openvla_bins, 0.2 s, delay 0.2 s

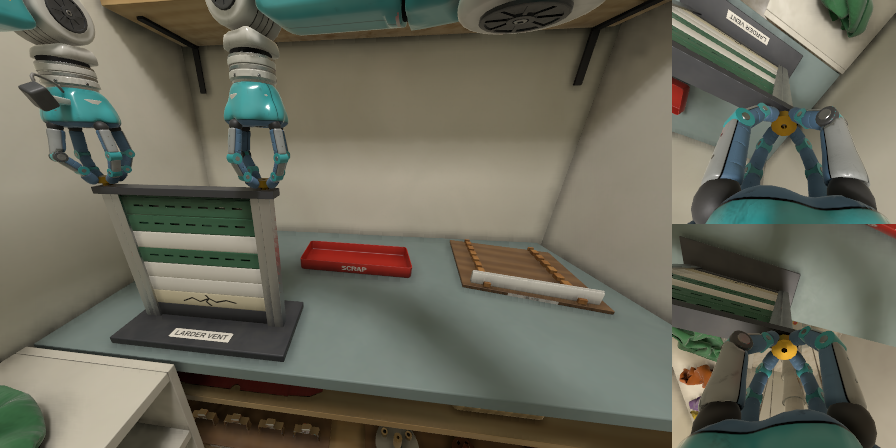R -112 -70 348, -1 93 35, 80 22 -55, 20, tips 0 -17 123, 17 0 122, 0 17 122, -17 0 122. L -390 -82 378, -1 93 36, -35 34 -88, 20, tips 0 16 122, 16 0 123, 0 -17 123, -17 0 123. Base. Head -12 21. Camera 366, 0 -93 -36

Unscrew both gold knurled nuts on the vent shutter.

127 128 129 128 130 129 21 128 113 137 147 129 141 128 149 142 109 129 141 128 127 128 128 130 129 18 128 142 136 150 129 142 129 106 142 106 129 142 128 128 128 128 128
